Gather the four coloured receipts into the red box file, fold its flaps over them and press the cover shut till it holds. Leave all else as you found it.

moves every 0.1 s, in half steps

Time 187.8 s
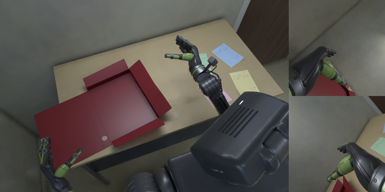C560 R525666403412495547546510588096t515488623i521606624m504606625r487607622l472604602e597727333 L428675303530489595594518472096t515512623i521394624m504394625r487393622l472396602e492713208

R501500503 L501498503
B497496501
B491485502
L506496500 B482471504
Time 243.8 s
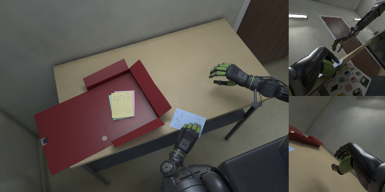C560 R573703389432564535442423529026t515527624i521567625m504567625r488568622l472570609e683682327 L553725337547550573473587458004t515468624i516441626m507456574r490460566l479461560e521707221

R498498499 L500498500t500496500i501506500
Lt500496500i501506500
Lt500495500i501506499
L498496499t500495500i501507498
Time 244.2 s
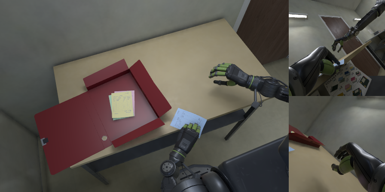C560 R573703389432564535442423529026t515527624i521567625m504567625r488568622l472570609e683681327 L553724337547550573473587458000t515463625i517448626m507456574r490460566l479461560e521707221

Lt500495500
L498496499t500494500i500504499
L498496499t500493499
L499490502t500492499
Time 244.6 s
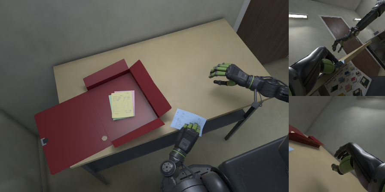C560 R573703389432564535442423529026t515527624i521567625m504567625r488568622l472570609e683681327 L553724337547550573473587458000t515461626i517448626m507456574r490460566l479461560e521707221

L498468510499498502500t500494499i500503499
L496444522t501491497i501507498m500500499r500500499l500500499
L496424533497498501500t501487495i502513496m500500497r500500497l501500497
L494410538495498502500t502485494i503515495
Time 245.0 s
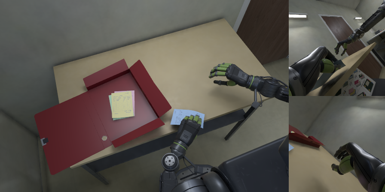C560 R573703389432564535442423529026t515527624i521567625m504567625r488568622l472570609e683681327 L553711342545552572473585456000t515461625i517448626m507456572r490460564l479461558e513707223

L486408535497496501500m500500497r500500497l501499497e404494548
L477410532500494500500m500500497r500500497l501499497e477506538
L465414529498494499500t500482495i500513495m500500497e529520531
L435416524497490501500m500500497r500500497l500500498e521516530
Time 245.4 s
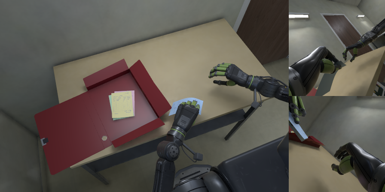C560 R573703389432564535442423529026t515527624i521567625m504567625r488568622l472570609e683681327 L546692349542553574474585454000t515461626i517449625m507456569r490460561l479460555e504709232

L403422518497486501500m500500497l500500498e489504528
L383434514498486499500m500500497r500499497l500500498e457494522
L375448513498488499500m500500497l500499498e437484518
L370462520499490502500m500500497
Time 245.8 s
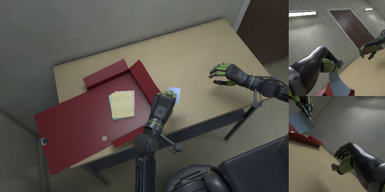C560 R573703389432564535442423529026t515527624i521567625m504567625r488568622l472570609e683682327 L521679352535555576477584450000t515460626i516448626m507456565r490459558l479460552e496708237

L369480528499492502500m500499498r499499499l500499499
L368498536497496501500l500499499e435472528
L371512540497500501500m500499499r500499499
L374520543497502501500r500499499
